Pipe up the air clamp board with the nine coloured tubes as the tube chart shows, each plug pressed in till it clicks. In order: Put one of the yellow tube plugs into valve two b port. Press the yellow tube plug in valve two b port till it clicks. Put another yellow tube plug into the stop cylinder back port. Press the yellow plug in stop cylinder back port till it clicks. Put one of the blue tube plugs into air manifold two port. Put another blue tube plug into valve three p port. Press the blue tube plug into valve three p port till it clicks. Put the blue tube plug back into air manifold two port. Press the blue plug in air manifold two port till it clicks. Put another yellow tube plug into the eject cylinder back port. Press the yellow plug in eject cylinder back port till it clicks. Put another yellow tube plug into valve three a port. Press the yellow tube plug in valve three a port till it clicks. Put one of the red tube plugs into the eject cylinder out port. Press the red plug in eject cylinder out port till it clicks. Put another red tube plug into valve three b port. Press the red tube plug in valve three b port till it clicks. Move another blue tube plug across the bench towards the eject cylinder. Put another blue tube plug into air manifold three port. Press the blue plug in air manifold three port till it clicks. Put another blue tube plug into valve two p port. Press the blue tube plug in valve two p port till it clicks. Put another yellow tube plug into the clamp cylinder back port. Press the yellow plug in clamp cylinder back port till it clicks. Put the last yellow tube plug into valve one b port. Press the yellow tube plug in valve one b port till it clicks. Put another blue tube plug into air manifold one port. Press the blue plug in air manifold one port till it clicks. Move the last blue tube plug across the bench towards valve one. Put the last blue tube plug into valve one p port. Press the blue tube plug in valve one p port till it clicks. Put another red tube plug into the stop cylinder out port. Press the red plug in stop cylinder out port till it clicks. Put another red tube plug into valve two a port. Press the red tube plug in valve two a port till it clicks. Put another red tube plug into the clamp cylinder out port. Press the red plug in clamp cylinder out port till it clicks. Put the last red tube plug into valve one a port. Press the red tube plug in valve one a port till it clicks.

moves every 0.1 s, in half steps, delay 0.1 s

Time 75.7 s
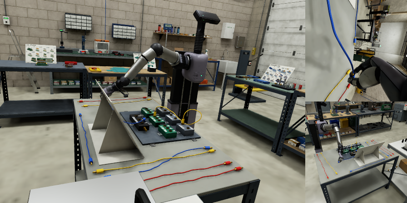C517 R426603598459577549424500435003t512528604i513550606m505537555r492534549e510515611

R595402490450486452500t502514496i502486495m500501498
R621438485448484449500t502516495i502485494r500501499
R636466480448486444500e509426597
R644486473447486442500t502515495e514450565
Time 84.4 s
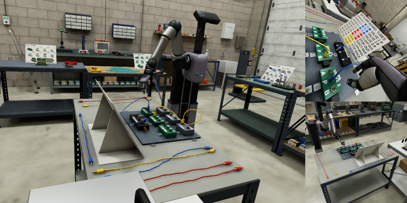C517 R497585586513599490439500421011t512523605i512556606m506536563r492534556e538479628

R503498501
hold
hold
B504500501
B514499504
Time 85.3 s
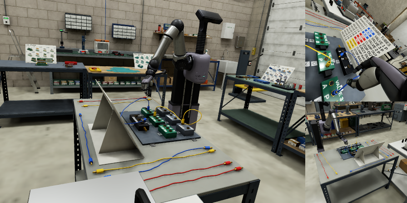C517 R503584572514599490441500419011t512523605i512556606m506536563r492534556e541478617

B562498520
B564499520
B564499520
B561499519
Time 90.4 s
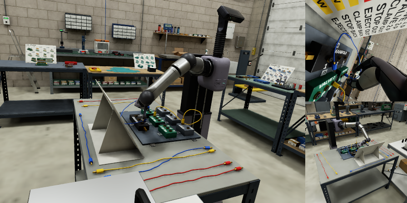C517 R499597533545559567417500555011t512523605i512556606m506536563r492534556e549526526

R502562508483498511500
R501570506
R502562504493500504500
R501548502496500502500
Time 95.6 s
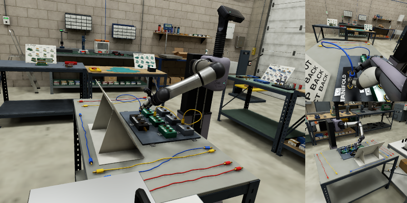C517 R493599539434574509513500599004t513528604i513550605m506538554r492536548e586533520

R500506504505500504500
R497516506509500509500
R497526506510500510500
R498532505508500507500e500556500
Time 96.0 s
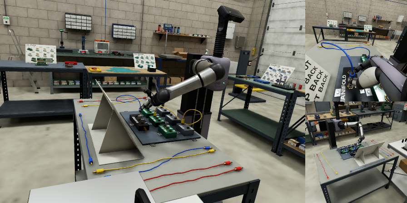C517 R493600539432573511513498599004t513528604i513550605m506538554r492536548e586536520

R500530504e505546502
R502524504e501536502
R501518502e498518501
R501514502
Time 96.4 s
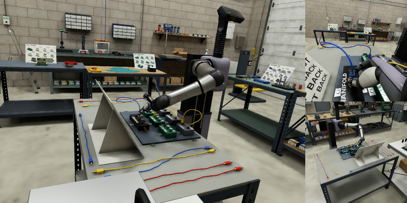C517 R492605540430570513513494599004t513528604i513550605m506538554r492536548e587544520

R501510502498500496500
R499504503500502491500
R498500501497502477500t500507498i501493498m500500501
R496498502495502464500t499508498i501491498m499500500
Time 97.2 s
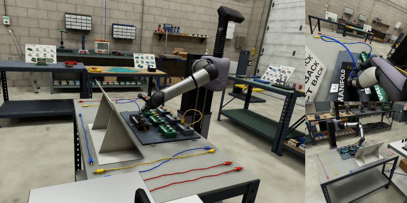C517 R492607540449585512513494599003t514528604i513550605m506537554r492536548e576535519

R495498503493502449500i502487495
R496500502493502452500
R498500501495502464500
hold
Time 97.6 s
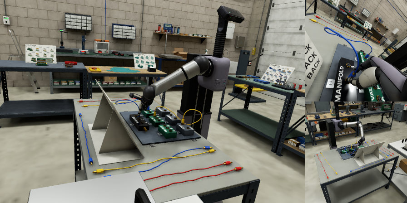C517 R491607540475596509513494599003t513528604i513549605m506537553r492536547e563527522

hold
R504502500
hold
hold
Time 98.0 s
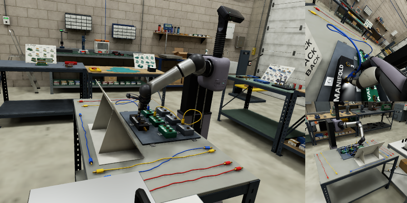C517 R491607540483598508513494599003t513528604i513549605m506537553r492536547e559525523

hold
Rt500517494i503484494
R505504502t501523490i504478490
R507510501t501524489i504477489
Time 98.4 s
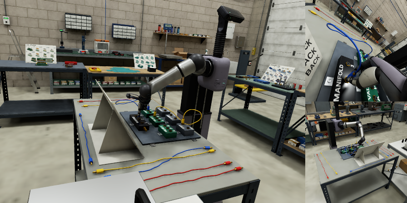C517 R491607540483598508513494599002t513528604i515549605m506537553r492536547e559525523

R507514501t501524489i503476488
R504518500
R503518501
R503514501
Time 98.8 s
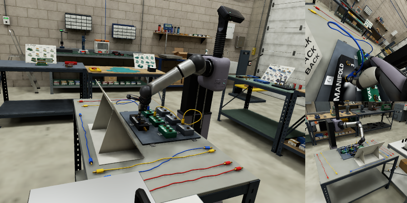C517 R491608540483598508513494599002t513529604i513549605m506537553r492536547e559526523

hold
hold
hold
hold
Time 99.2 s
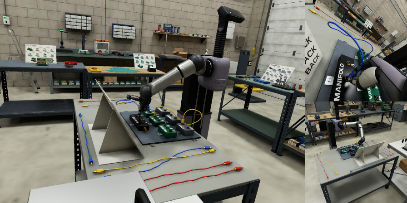C517 R491608540483598508513494599002t513529604i513549605m506537553r492536547e559526523

R503504501t500521491i504478490
R503498501t500510497i502490497
R503498501t500499500i500501500
R503496501t500498500i499502500
R503490501496500500500t500497500i499502500
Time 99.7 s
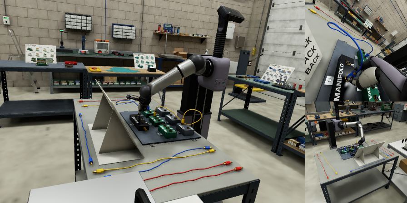C517 R491608540484598508513494599003t513528604i514550606m506537553r492536547e559526523

R503484501494500501500t500497500i499503500
R503476501492500502500t500495500i500505500m500499502r500499503
R504476503494500501500m500500504r500498505
R503480501494500501500i500503500m500500503r500498506
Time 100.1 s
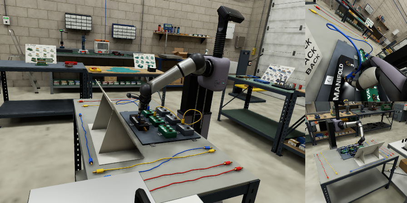C517 R492606539483598505513497599008t513525604i513554605m506537554r492536548e560524523

R503486501t500499501m499499506
Rt499499501m499500505r500500503
Rm500500502r500500502
Rm500500502
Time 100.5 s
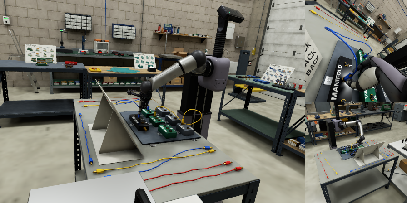C517 R492604539483599503513500599012t513522605i513557606m505536560r492534554e561521524

Rm500500502r500500501
Rm500500502
hold
R498498501t500507500i500494500
hold
Rt500507500i500494500
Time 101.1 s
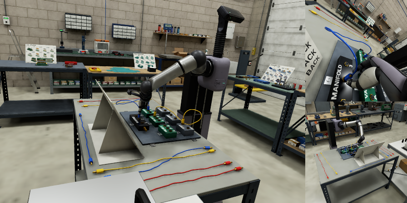C517 R492604539483599503513500599010t512524605i513555606m505536562r492534555e561521524

R499498503499500498500t500503499
Rt500508498i501492498
Rt500503500i500497500
R501500502t501508498i502492498r500500499
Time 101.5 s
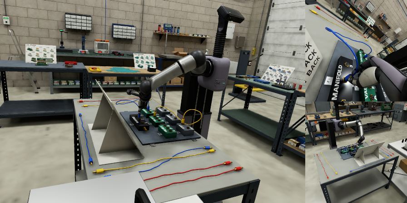C517 R491604539484599502513500599000t513531604i513548605m505536562r492534555e560521524

R503506501t502514494i503486494m500500497r500500497
R503518501t502519492i503482492
R501530502t501514495i501486494
R501536502499500498500t501514495i500486494m500500497r500500498
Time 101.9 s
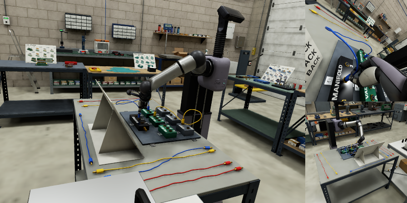C517 R491604540483599502513500599000t513533603i516546605m505537559r492534553e560521524

R502538499t502514495i501485494r500500498
R500534500i503486494m500500497r500500498
Rt501514495m500500497r500500498
R498524501
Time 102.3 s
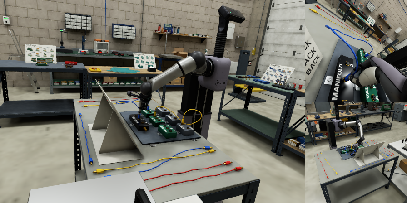C517 R492606540483599502513500599000t515532604i516546605m505537556r492534551e559523524

R497508499t500515494i500486494m500500498r500500498
R497500499t500516493i500485493m500501498r500501498
Rt500517494i500484493
Rt500516494i500484493
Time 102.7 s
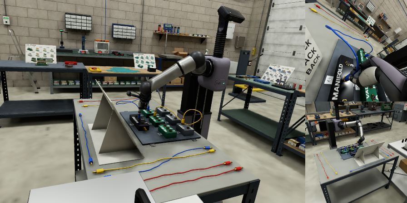C517 R491605540484599502513500599000t514533604i517546605m505537554r492535548e559522524

Rr500501499
Rt501513495i501486494
Rt501510497i502490496
Rt501507498i501492498
R503502501t501506498i501493498
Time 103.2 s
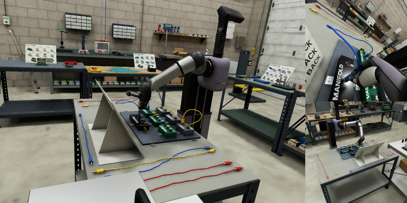C517 R491605540484599502513500599000t512533604i514547605m505538553r492536547e559522524

R503500501t501503499i500497499m500500502r500500502
Rt500496500i499504500m500497504r500499504
R503498501499500498500t500491500i499509500m500499508r500499504
R504496500t500491500i499509500r500499505
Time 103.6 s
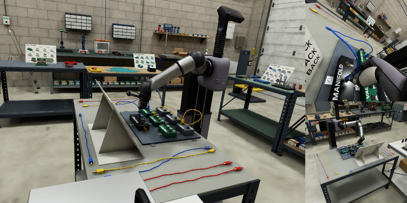C517 R491605540484599502513500599000t513531604i514548605m506537555r492535549e559522524

R513484500r500499505
R524468499m500500502
R537444496i500501500
R541424496m500500501
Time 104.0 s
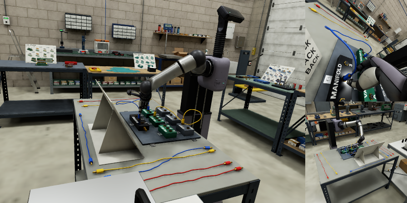C517 R493603539485599502513500599011t512523604i513556605m506536561r492534555e561520524

R535418497
R522422499
R510438502501502502500
R503456501
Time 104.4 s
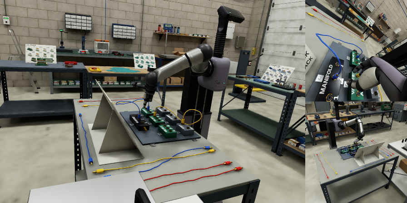C517 R498591538485599501513501599012t513522604i513556605m506536562r492534555e569512525

R502474499
hold
hold
hold
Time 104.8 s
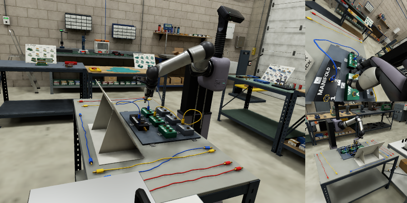C517 R499585538484599502514500599012t513522604i513556605m506536562r492534555e571509526

hold
B497500499
B488500497
B476501493
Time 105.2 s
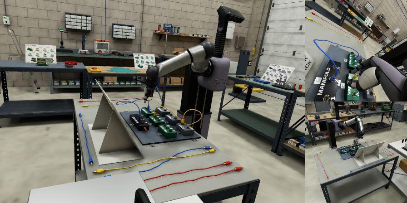C517 R498585539484599502514500599012t513522604i513556605m506536562r492534555e570509526

R498498510 B463502489
B453502486
B445503484
B439503482
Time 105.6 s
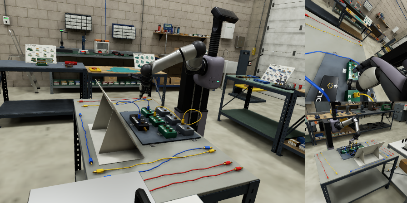C517 R490585559484599503517500598012t513522604i513556605m506536562r492534555e563509541

B436503481
B436503481
B439503482
R503498501 B445503483
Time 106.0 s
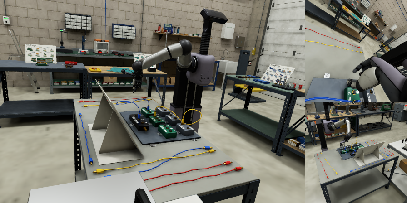C517 R477585592485599504523500597012t513522604i513556605m506536562r492534555e549509569

B452503485
B462502488
B473501492
B486501496
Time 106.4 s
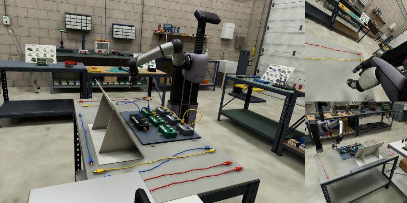C517 R470585617485599504527501596012t513522604i513556605m506536562r492534555e540509592

hold
hold
hold
hold
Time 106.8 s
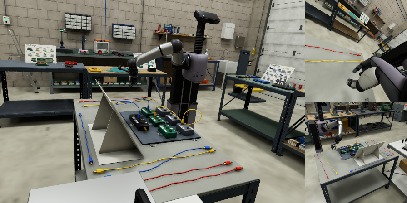C517 R470585618485599504527500596012t513522604i513556605m506536562r492534555e539509596

hold
hold
hold
hold
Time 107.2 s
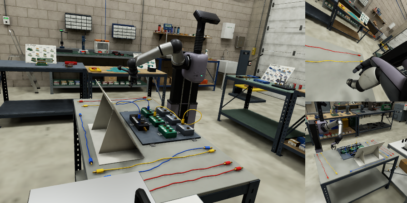C517 R469585618485599504527500596012t513522604i513556605m506536562r492534555e539509596

R511504521499494494500
R522510545497488486500
R536520576495476473500
R546526595494466463500
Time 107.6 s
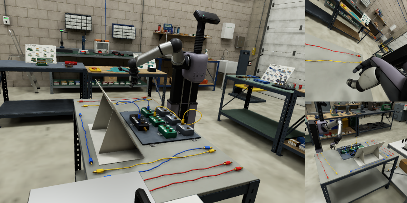C517 R471586622489599503523500597012t513522604i513556605m506536562r492534555e539508597

R552530606494456451500
R553532608498452445500
R552532606500448441500
R552532602507448440500
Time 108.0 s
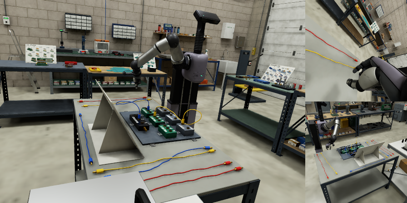C517 R480591640517599501498500600012t513522604i513556605m506536562r492534555e534501602

R553534599511446440500
R556534597515446442500
R560538600520448444500e457536500
R563540602522450448500
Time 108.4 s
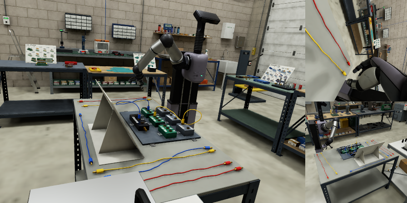C517 R490597657547586517467500594012t513522604i513556605m506536562r492534555e525502606

R560542595522456456500
R552540581519466467500
R538536559512478480500
R525530539506490490500
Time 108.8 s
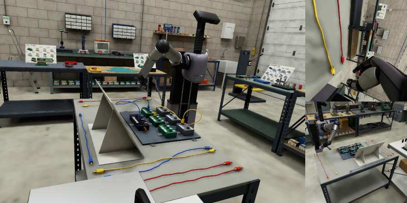C517 R500604674560569540445500583012t513522604i513556605m506536562r492534555e519511604

R514522522503496496500
R507514510
hold
R503502501
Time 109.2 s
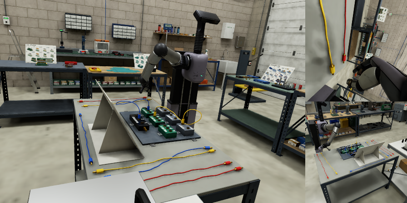C517 R502607677561567543442500582012t513522604i513556605m506536562r492534555e517517603

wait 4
R502500499
hold
hold
R502498499
hold
hold
R502520499500504500500
R504542498500508500500
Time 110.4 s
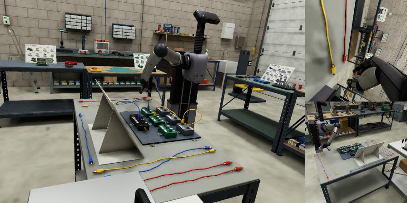C517 R502608677561567543442500582012t513522604i513556605m506536562r492534555e517518603

R504562498
R502570499
R503562501
R503548501498502501500
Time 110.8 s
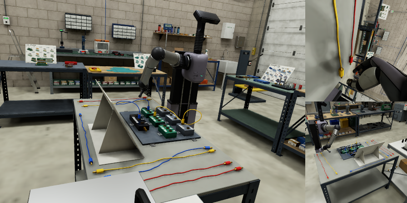C517 R502616677562567541445500584012t513522604i513556605m506536562r492534555e512525603

R503530501
R502518499
hold
hold
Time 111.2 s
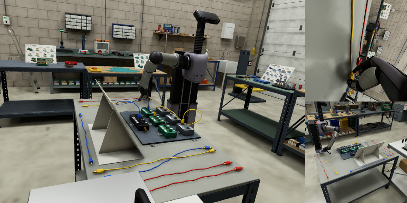C517 R502623677563567540446500584012t513522604i513556605m506536562r492534555e510530604

hold
hold
Rt500504500i500495500
R503498501
Rt500504500i500495500
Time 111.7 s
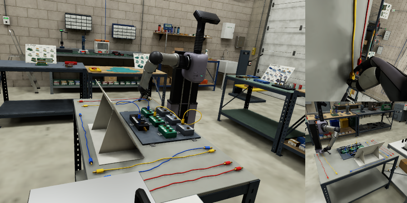C517 R502624677562567540446500584009t513524604i513555605m506536562r492534555e510531604

Rt500503500i501495500
Rt500503500i501495500
Rt500501500i500498500
Rt500503499i500496498
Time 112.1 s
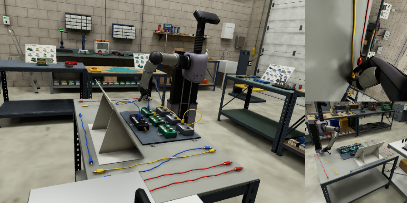C517 R502624677562567540446500584005t513526604i513550606m506536562r492534555e510531604

Rt501508498i501492497m500500498r500500498
R500486500t501512496i502488495m500500497
R495464498499498503500t501514495i502488495r500500497e507464501
R476440493497490504500i502487495m500500497e520446496
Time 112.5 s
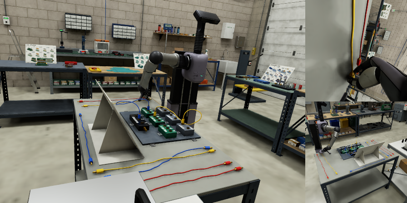C517 R502623677562567540446500584003t513527604i513549605m506537560r492534554e510530604

R445424482495478507500m500500497r500500498e534434491
R413420469492468511500r500500498
R386422456490458515500m500500497r500500498
R375420453485448515500
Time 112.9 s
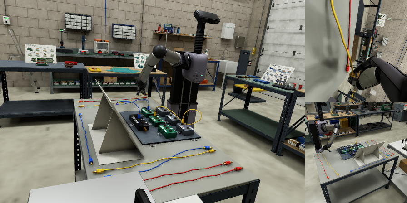C517 R492611673554571545435500576003t513528604i513549605m506537557r492534551e515520603

R375416456480436518500m500500497r500500498
R389412462475428518500
R409414465471422518500
R435424471469420514500m500501498r500501498
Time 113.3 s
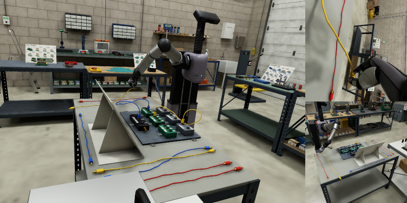C517 R470597666528581551412501548003t513528604i513549605m506537554r492534549e522509603

R456436476467420511500
R473450492467420506500e496432561
R489464508467420502500
R505476527467420497500t502513496r499501499
